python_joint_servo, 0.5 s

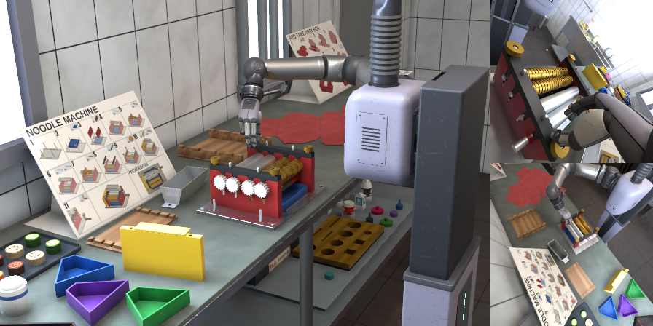R joints 93 53 91 98 -54 -77 -65, 444 -93 136, -1 0 -100, -30 96 0, 30, tips 21 16 104, 20 59 105, 6 58 105, -9 36 47. Torso joints 770. Base. Camera -436 1385 714, 49 -80 -35, -86 -51 -3
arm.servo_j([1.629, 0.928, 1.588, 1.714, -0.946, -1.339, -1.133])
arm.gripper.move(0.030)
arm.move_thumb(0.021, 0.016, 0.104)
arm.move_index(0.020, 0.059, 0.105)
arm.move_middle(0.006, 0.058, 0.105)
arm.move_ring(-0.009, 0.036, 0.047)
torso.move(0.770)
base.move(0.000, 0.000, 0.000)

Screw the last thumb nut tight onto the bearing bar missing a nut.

arm.servo_j([1.622, 0.785, 1.590, 1.478, -0.898, -1.534, -1.418])
arm.gripper.move(0.019)
arm.move_thumb(0.008, 0.026, 0.102)
arm.move_index(0.020, 0.058, 0.105)
arm.move_middle(0.007, 0.058, 0.105)
